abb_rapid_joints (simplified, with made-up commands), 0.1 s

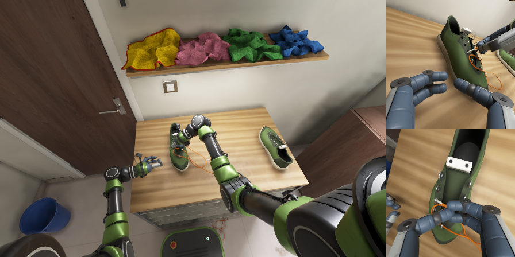R joints -11 19 77 51 -92 74, 589 -2 984, 20 25 -95, 43 -89 -14, 0, tips 0 -3 127, 12 2 130, -12 2 129. L joints 15 -1 79 82 -93 27, 531 121 963, 61 -62 -50, -46 -79 41, 10, tips 0 14 130, 12 -13 130, -12 -13 130. Torso joints 790. Base. Camera 106 -10 1787, 59 -9 -80, -15 -99 0
T_ROB_R: MoveAbsJ [-11.5,19.2,76.5,50.6,-91.8,74.4], v10, fine, tool0;
T_ROB_R: g_MoveTo 0.0;
T_ROB_R: Set_thumb [0.0,-2.6,127.2];
T_ROB_R: Set_index [11.5,2.4,129.6];
T_ROB_R: Set_middle [-11.5,1.8,129.4];
T_ROB_L: MoveAbsJ [15.0,-1.0,78.6,82.5,-93.3,26.9], v10, fine, tool0;
T_ROB_L: g_MoveTo 10.0;
T_ROB_L: Set_thumb [0.0,14.0,129.7];
T_ROB_L: Set_index [11.5,-13.3,130.4];
T_ROB_L: Set_middle [-11.5,-12.9,130.5];
Set_torso [789.6];
Set_base [0.0,0.0,0.0];

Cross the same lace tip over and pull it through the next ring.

T_ROB_R: MoveAbsJ [-13.5,19.5,77.2,46.3,-91.3,77.6], v200, fine, tool0;
T_ROB_R: Set_thumb [0.0,6.8,120.7];
T_ROB_R: Set_index [11.5,-6.1,124.5];
T_ROB_R: Set_middle [-11.5,-6.1,124.3];
T_ROB_L: g_MoveTo 10.1;
T_ROB_L: Set_thumb [0.0,14.1,129.6];
T_ROB_L: Set_index [11.5,-13.4,130.4];
T_ROB_L: Set_middle [-11.5,-13.0,130.4];
Set_base [0.1,0.0,0.0];
